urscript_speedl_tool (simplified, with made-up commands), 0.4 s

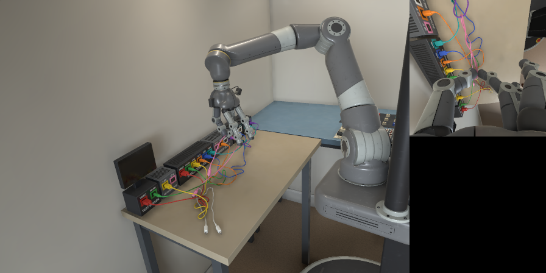R 26 449 1058, 0 100 0, 66 0 -75, 0, tips 0 -13 177, 30 97 176, 0 9 179, -30 95 176. Base. Camera 653, -5 40 92, 99 13 0

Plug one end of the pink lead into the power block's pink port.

speedl(in_tool([0.000, 0.000, 0.000, 0.00, 0.00, 0.00]), a=5)
rq_move(254)
set_thumb([0.000, 0.000, 0.000])
set_index([0.000, -0.003, 0.001])
set_middle([0.000, 0.000, 0.000])
set_ring([0.000, 0.000, 0.000])
set_base([0.000, 0.000, 0.000])
